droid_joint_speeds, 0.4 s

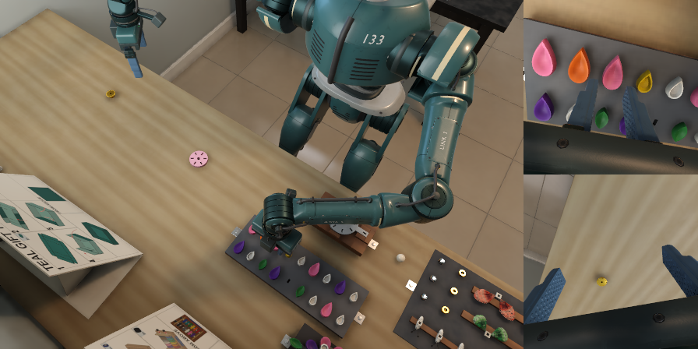R joints 121 89 -107 105 -86 103 -115, 360 -481 216, 1 0 -100, 76 65 1, 110. L joints 74 23 -82 77 75 -88 54, 527 100 45, 0 0 -100, 0 100 0, 29. Torso joints 369. Base. Camera 806 255 962, -40 -29 -87, -59 81 1

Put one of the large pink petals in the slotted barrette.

[0.00, 0.00, 0.00, 0.00, 0.00, -0.01, 0.00, 0.00, -0.04, -0.02, -0.04, -0.04, -0.02, 0.07, -0.01, 0.74, 0.003, 0.000, 0.000, 0.000]
